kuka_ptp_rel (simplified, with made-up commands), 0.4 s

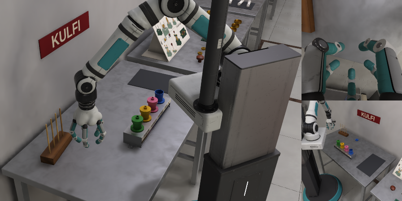R joints -80 42 97 0 42 -105, 158 555 183, 0 -1 -100, -100 -9 0, 58, tips 0 -37 146, 35 -12 147, 22 30 146, -22 30 147, -35 -11 147. Torso joints 811. Base. Camera -965 883 1123, 74 -39 -55, -44 -90 4

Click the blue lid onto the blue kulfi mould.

PTP_REL {A1 3.08, A2 0.62, A3 0.00, A4 -0.02, A5 -0.55, A6 -2.55}
GRIP(58.7)
